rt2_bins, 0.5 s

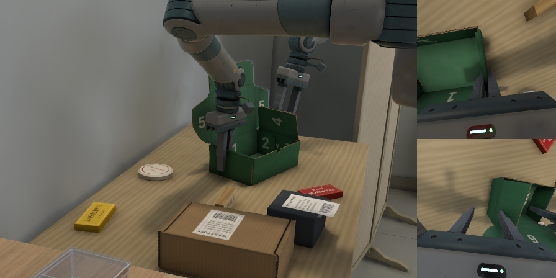R 574 -177 115, 5 27 -96, 2 96 27, 72. L 585 98 32, 3 1 -100, 2 100 1, 9. Base. Camera -303 1220 573, 61 -73 -31, -76 -65 3

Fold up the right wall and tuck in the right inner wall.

0 129 165 101 133 127 128 111 128 129 128 128 128 128 254 128 128 128
